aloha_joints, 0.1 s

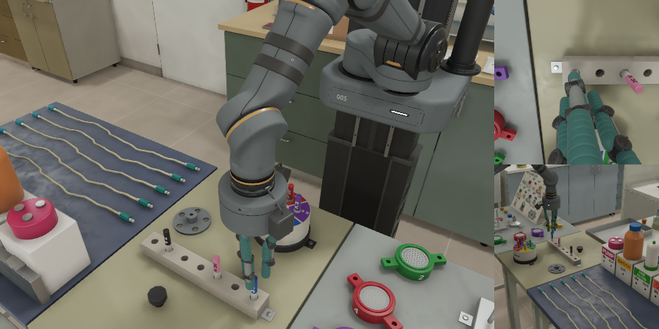R joints -40 51 49 93 -11 45 -69, 581 21 102, -1 1 -100, 71 -71 -1, 26. Torso joints 876. Camera 952 271 657, -66 -47 -59, -57 82 -1
[-0.694, 0.895, 0.847, 1.622, -0.196, 0.794, -1.202, 0.20, 0.876]

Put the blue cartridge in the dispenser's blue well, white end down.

[-0.705, 0.909, 0.901, 1.625, -0.176, 0.715, -1.181, 0.20, 0.876]
